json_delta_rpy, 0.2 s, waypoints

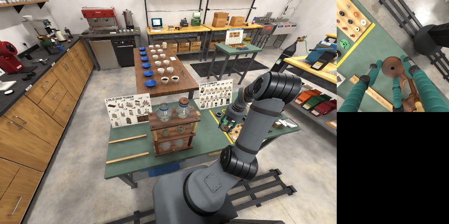R 372 -343 297, 1 -2 -100, -100 1 -1, 56. Base. Camera 18 150 951, 66 -16 -73, -23 -97 0

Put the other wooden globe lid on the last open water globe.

{"arm": {"position": {"x": -9.3, "y": 39.2, "z": 37.0}, "rotation": {"roll": 0.6, "pitch": 0.5, "yaw": 0.0}, "grip": 0.37}, "base": {"forward": 0.0, "left": -0.2, "turn_left": 0.0}}
